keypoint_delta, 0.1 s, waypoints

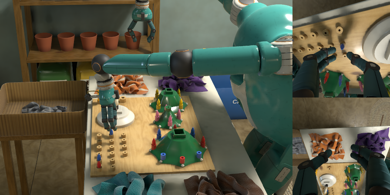R -13 751 1993, 0 100 0, 99 0 10, 47, tips 0 -32 145, 12 32 147, -12 31 147. L -115 887 1463, 15 98 -11, 16 9 98, 26, tips 0 22 145, 12 -21 146, -12 -20 146. Base. Camera 1714, 0 47 88, 100 -1 0

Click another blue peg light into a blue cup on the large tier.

R500499500496500500505500500t500500500i500500500m500500500 L496519502500500490504501510t500493500i500506500m500505500 B501500500
